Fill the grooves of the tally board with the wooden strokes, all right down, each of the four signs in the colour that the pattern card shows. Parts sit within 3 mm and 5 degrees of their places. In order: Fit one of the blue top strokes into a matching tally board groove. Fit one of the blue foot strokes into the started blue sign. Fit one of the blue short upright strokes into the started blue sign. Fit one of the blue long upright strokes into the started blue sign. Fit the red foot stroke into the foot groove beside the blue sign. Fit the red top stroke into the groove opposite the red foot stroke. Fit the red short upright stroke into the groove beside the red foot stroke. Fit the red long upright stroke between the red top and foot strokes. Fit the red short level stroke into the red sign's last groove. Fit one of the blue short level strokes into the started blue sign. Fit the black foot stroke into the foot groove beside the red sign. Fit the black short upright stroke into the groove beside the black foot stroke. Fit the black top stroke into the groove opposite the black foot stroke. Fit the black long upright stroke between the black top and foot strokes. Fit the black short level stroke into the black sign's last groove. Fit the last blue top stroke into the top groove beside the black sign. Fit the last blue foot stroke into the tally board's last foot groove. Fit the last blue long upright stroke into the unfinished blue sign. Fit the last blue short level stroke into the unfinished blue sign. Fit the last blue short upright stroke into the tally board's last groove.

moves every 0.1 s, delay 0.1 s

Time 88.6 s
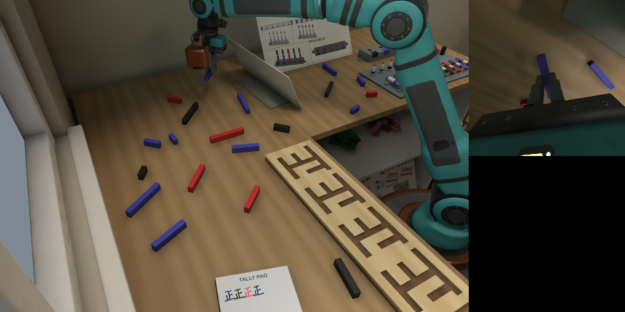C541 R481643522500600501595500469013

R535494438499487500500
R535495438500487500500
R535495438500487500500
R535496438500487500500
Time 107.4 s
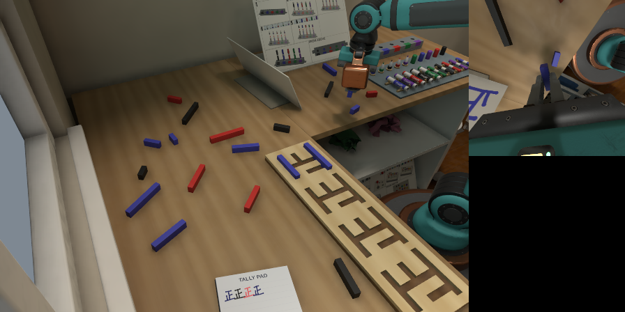C541 R590641482501600501590500457013

R467500434499518501500
R468501434499518501500
R468502434499518501500
R468502434499517501500
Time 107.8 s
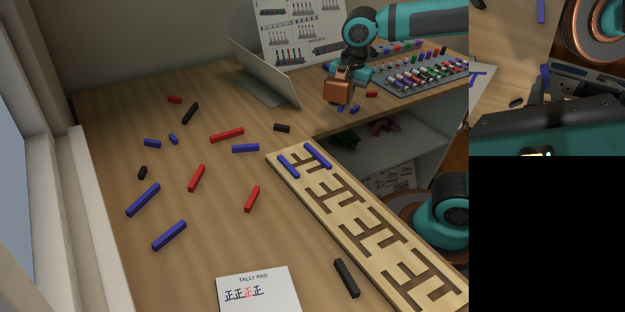C541 R578642460501600501579500439013

R467503434499517501500
R467504434499517501500
R467505434499518501500
R468506434499518501500
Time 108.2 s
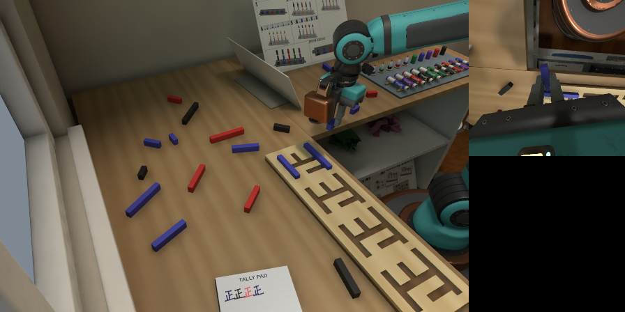C541 R568643442500600501568501426013

R468506436499518500500
R471509441499516500500
R475511449499514500500
R482514462499510501500
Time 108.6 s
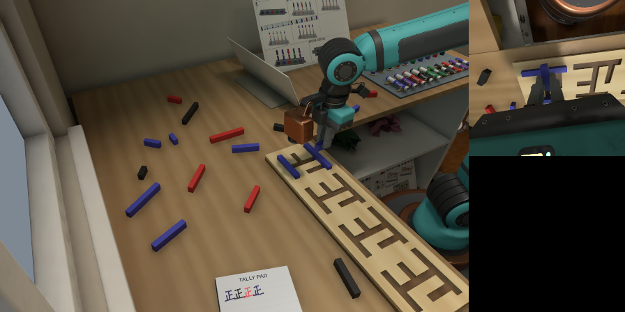C541 R556646420501600501550501413013

R488514475499507501500
R494511487
hold
hold
